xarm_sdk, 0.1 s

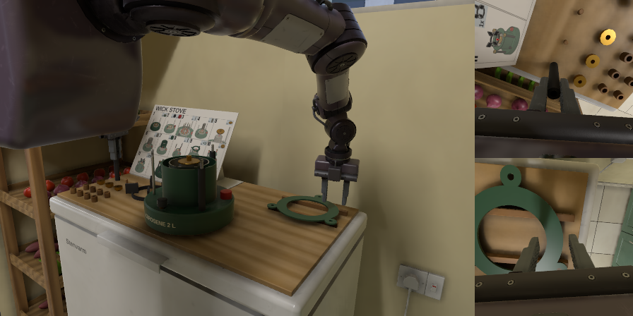R 668 -312 69, 16 1 -99, 5 -100 0, 43. L 600 465 107, 0 -1 -100, -98 -21 0, 16. Base. Camera -220 -451 407, 86 44 -25, 46 -89 2
right.set_servo_cartesian([668.2, -311.8, 69.5, 179.9, -9.3, 2.7])
right.set_gripper_position(331)
left.set_servo_cartesian([600.2, 465.5, 107.4, -180.0, -0.3, -77.7])
left.set_gripper_position(126)
base.move(0.0, 0.0, 0.0)

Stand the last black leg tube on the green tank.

right.set_servo_cartesian([668.1, -312.0, 69.5, 179.9, -9.3, 2.7])
left.set_servo_cartesian([599.5, 465.4, 111.0, -180.0, -0.3, -77.7])
left.set_gripper_position(80)
base.move(-0.1, 0.1, 0.0)
